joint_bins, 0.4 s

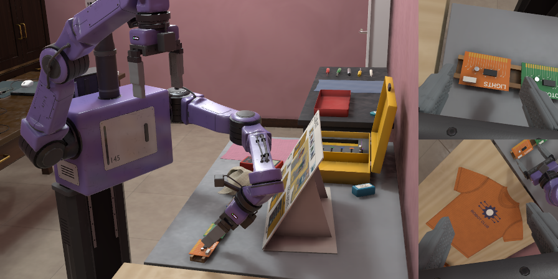R joints 153 1 15 37 60 -158 78, 512 -202 488, 0 0 -100, 0 100 0, 94. L joints 85 6 87 52 -9 -124 114, 484 -25 64, -62 -26 -74, -39 92 1, 86. Torso joints 642. Base. Camera 1387 -945 756, -67 67 -32, 72 69 -4

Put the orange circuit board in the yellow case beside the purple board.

128 128 128 128 128 128 128 255 127 127 127 127 127 129 127 234 128 128 128 128
